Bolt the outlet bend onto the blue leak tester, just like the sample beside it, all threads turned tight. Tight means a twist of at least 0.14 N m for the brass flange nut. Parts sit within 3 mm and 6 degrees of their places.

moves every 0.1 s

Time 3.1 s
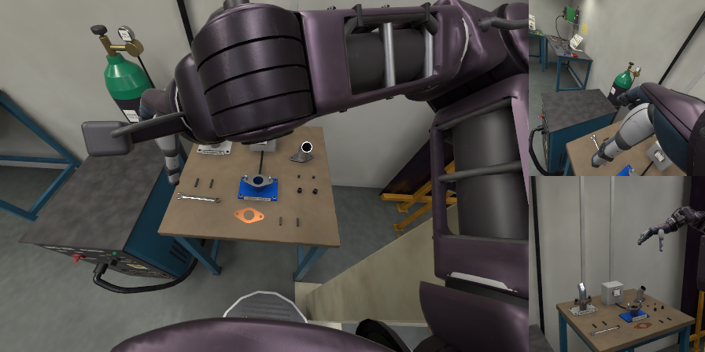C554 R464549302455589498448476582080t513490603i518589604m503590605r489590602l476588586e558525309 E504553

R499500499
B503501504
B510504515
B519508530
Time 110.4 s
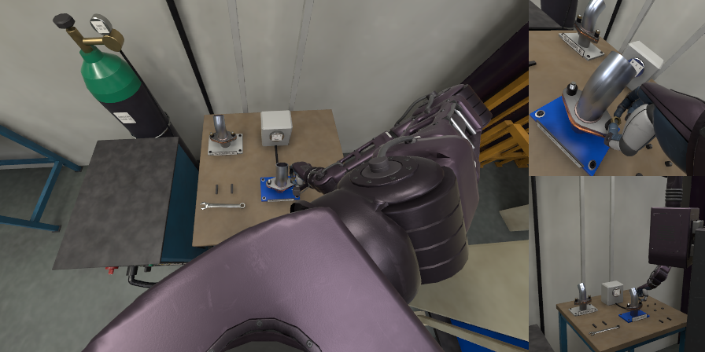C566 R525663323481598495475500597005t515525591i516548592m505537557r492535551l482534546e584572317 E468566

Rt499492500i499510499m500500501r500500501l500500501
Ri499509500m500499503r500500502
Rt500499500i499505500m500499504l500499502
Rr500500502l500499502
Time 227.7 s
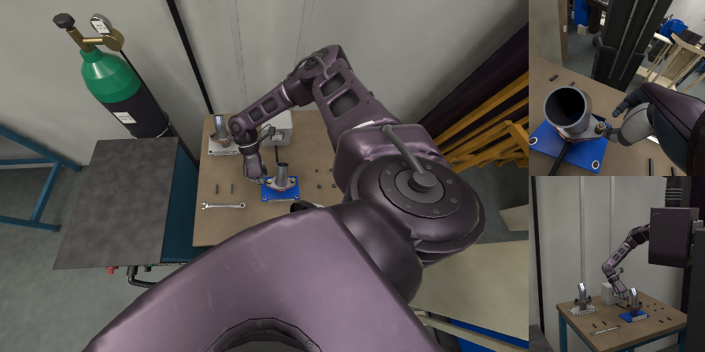C566 R501655321535594498495500400011t513523605i513556605m505536562r492534555l482533550e530570339 E468566

R494492498500494500500
R496495498
hold
hold
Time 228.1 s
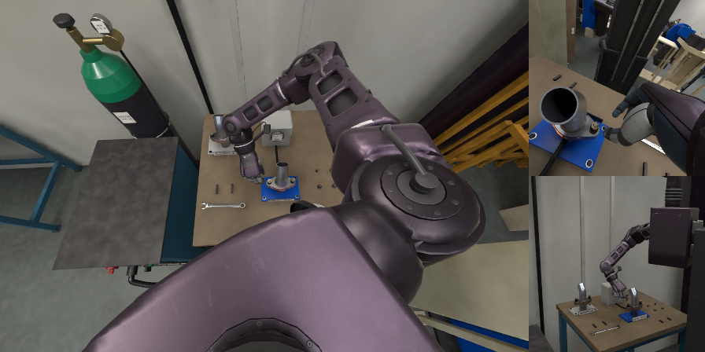C566 R498653321534594501502500400011t513523605i513556605m505536562r492534555l482533550e528569340 E468566

hold
R501502499500502499500
R503503499500505499500
R505505499500509500500e508500500
R506506500501511500500
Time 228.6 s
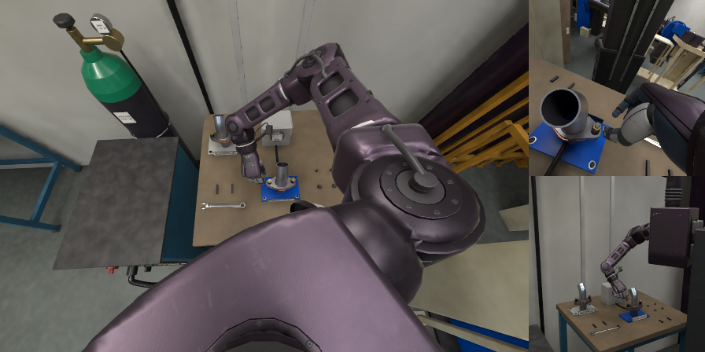C566 R500654321535594498496500400011t513523605i513556605m505536562r492534555l482533550e530569340 E468566

R506507500501512500500
R506507500500512500500
R505506499500511501500
R505506499500510500500
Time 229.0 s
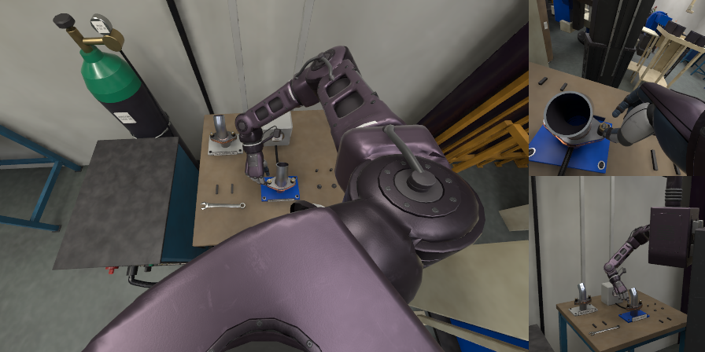C566 R502657321534594493480500402011t513523605i513556605m505536562r492534555l482533550e535571339 E468566

R505506499500508500500
R504506500500507500500
R503507499500506500500
R502507499500505500500
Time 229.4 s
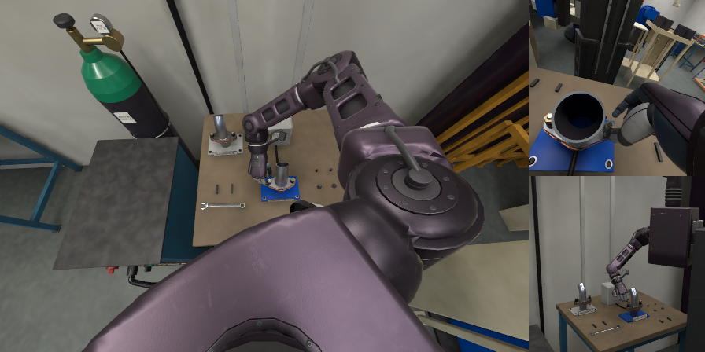C566 R504659321534594490471500404011t513523605i513556605m505536562r492534555l482533550e538572338 E468566

R501507499
R500506499
R499504499
hold
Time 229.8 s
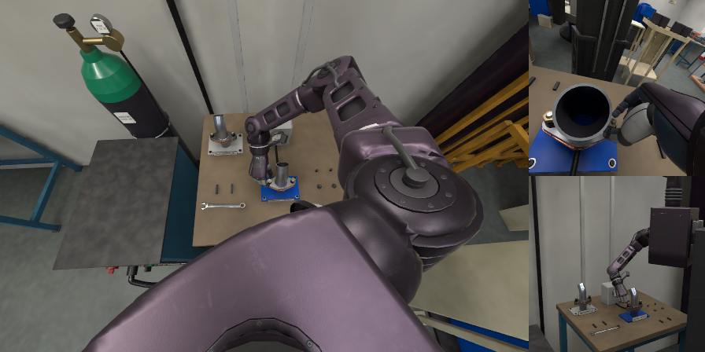C566 R504662321533594488467500405011t513523605i513556605m505536562r492534555l482533550e538574338 E468566

hold
hold
Rt500507500i500495500
hold
Rt500507500i500495500
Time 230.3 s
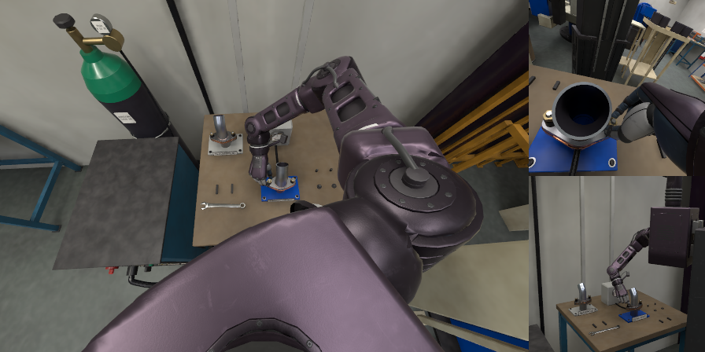C566 R504662321533594489468500405004t513527605i513552606m505536562r492534555l482533550e538574338 E468566

Rt500501500i500494500
Rt500500499i501494500
R500500498t501513496i502490496m500500499
Rt503525490i504481490m500500498r500500498l500500498
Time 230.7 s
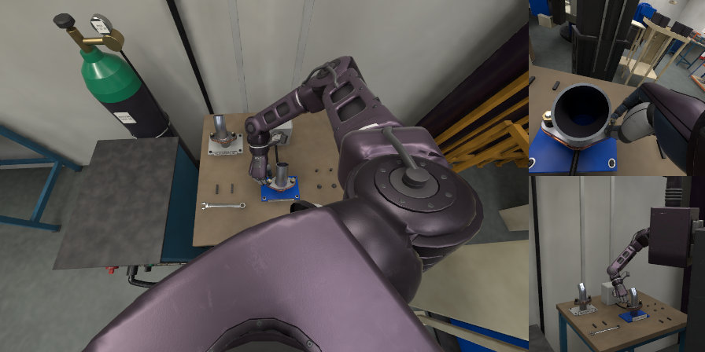C566 R504662321533594489468500405002t513528605i513549605m505536562r492534555l482533550e538574338 E468566

R500500499t503529488i504478488m500500497l501500498
Rt502520493i503485494r500500497
Rt501515495i502489496m500500497l501500498
R500500498500504500500r500500498
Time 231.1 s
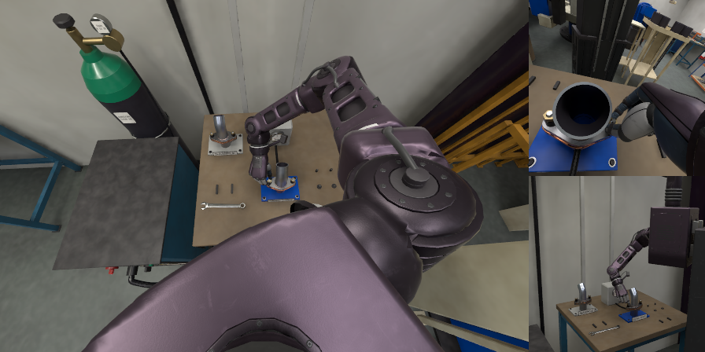C566 R504662321533594489467500405001t513529605i514549605m505536559r492534552l483533547e538574338 E468566

R500500498500510500500t502517494i502485494m500500497r500500498l500500498
R500500499500515500500t502520492i503482492r500500498l500500498
R500500499501517500500t503523490i503480491m500500497r500500498e515497499
R500499499501517500500t504526489i503477489r500500498l500500498
